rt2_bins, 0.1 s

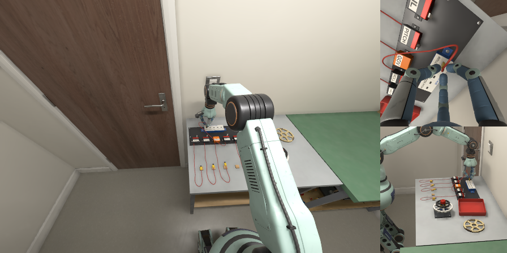R 638 54 68, 0 0 -100, 100 -1 0, 14, tips 0 -15 147, 13 7 147, -13 7 147. Base. Camera 51 205 688, 67 -4 -74, -6 -100 0

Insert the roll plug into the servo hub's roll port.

0 128 129 128 128 128 128 240 128 130 128 125 127 128 131 127 128 128 128 128
